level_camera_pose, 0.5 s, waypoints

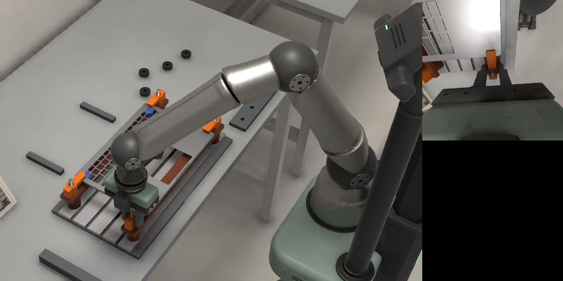R -111 1273 952, 0 100 0, 86 0 -50, 25. Base. Camera 1349, 4 73 68, 100 -5 0
R472818488500600500586500450025 B500500500

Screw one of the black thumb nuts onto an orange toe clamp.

R472814488500600500586500450040
